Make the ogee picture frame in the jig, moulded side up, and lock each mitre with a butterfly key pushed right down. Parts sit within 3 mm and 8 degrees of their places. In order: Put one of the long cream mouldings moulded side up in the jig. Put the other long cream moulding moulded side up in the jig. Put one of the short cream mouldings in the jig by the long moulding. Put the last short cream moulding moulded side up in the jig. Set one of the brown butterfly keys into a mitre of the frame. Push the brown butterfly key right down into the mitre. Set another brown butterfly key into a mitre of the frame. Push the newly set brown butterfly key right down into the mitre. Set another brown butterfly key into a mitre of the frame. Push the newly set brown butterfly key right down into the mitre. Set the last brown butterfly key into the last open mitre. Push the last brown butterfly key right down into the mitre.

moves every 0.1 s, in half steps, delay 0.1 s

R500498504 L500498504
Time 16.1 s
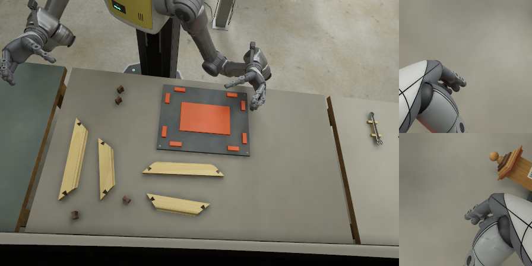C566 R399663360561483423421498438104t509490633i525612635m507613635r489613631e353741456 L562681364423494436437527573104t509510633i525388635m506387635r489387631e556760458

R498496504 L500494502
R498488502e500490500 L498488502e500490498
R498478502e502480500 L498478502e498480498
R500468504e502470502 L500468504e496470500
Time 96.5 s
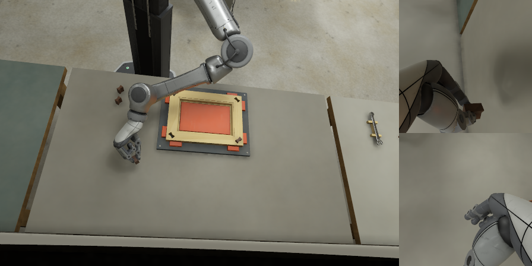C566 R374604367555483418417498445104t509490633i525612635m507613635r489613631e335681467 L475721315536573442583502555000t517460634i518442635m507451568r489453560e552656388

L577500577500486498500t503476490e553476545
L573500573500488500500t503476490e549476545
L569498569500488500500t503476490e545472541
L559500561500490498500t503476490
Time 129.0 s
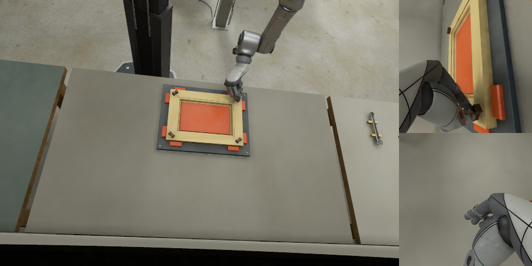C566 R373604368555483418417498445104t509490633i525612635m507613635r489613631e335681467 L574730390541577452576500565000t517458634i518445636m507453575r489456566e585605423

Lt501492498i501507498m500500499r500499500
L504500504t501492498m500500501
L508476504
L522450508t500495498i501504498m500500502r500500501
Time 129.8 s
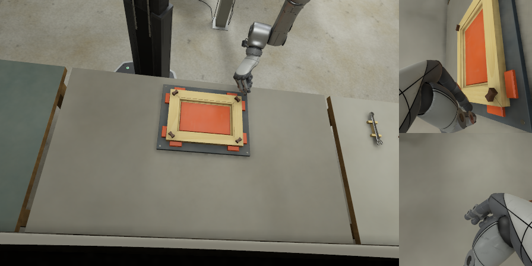C566 R374604367554483418417498445104t509490633i525612635m507613635r489613631e335681467 L584717393541578452576500565005t516465635i517436637m507453577r489456568e580594415

L578450523m499500501
L562460519
L542472515m500500501
L524482508
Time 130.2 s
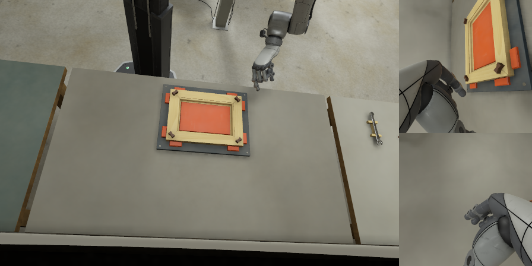C566 R374604367555483418417498445104t509490633i525612635m507613635r489613631e335681467 L599707397540578452576500565044t512491634i516407636m506453580r489457571e577589412

L510490506
hold
hold
hold
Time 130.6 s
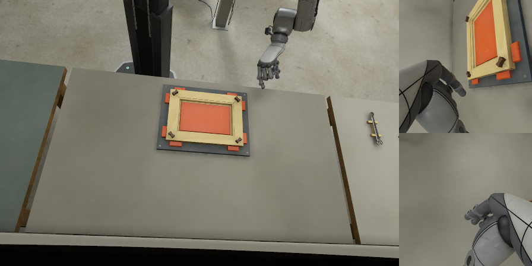C566 R373604367555483418417498445104t509490633i525612635m507613635r489613631e335681467 L602705398541578452576500565045t512491634i516407636m507453580r489457571e577588411

hold
hold
hold
hold
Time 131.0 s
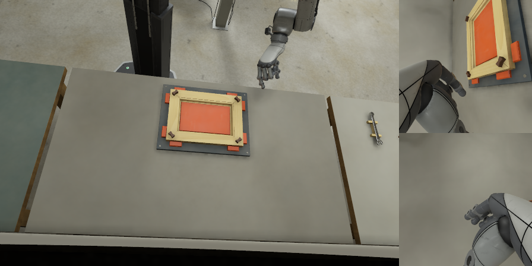C566 R374604367555483418417498445104t509490633i525612635m507613635r489613631e335681467 L602705398541578452576500565045t512491634i516407636m507453580r489457571e577588411

hold
hold
hold
hold
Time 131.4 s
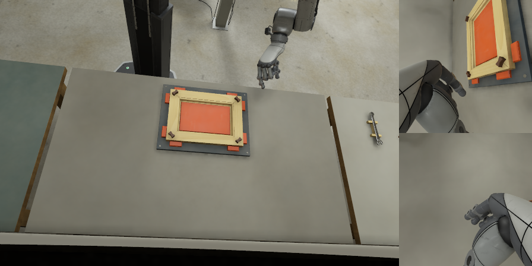C566 R374604367555483418417498445104t509490633i525612635m507613635r489613631e335681467 L602705398541578452576500565045t512491634i516407636m507453580r489457571e577588411

done
